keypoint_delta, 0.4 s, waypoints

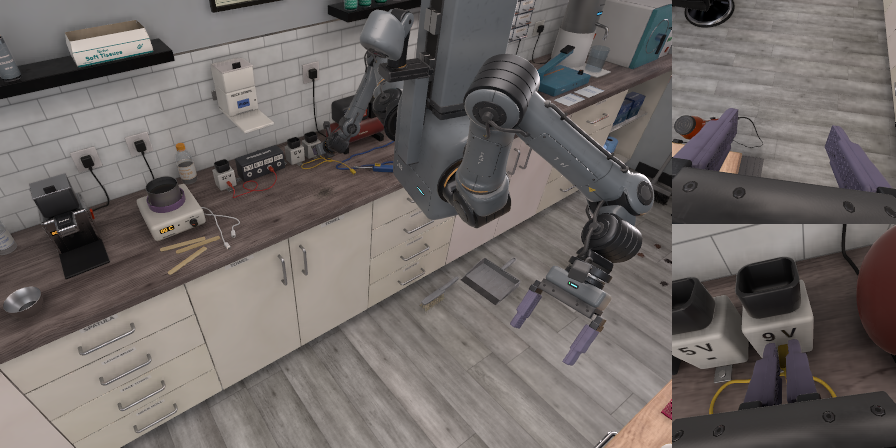R -99 1002 1662, -45 58 68, 83 1 55, 12. L 355 660 449, -50 74 -46, -55 14 82, 94. Base. Camera 1047, -1 65 76, 100 2 0

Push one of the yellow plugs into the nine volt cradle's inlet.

R501500500485500490514500509 L500500500 B500500500
